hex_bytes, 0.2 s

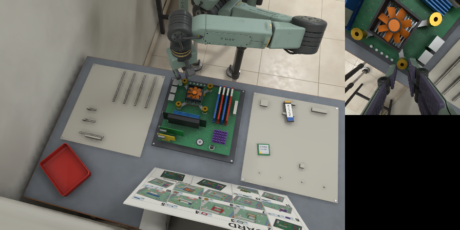R -19 832 540, 0 100 0, -94 0 -35, 22. Base. Camera 1681, -6 90 43, 100 7 0

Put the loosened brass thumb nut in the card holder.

8B57E57FE800800800D1F8007FD7FD
